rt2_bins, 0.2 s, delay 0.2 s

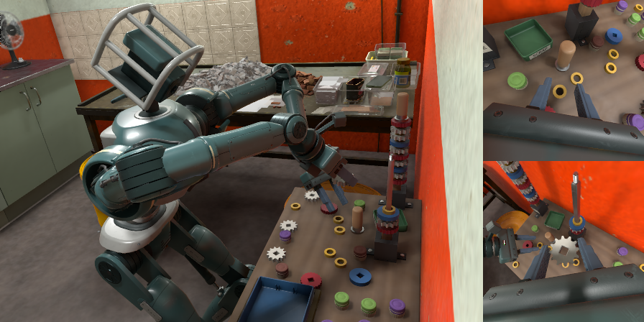R 539 -35 252, 44 49 -75, 73 -69 -1, 51. L 495 127 58, 56 -38 -74, -56 -83 1, 41. Base. Camera 675 -863 741, -38 80 -46, 92 37 -12

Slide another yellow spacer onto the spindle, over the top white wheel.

0 155 139 144 128 129 114 151 128 128 128 128 128 128 159 128 128 128
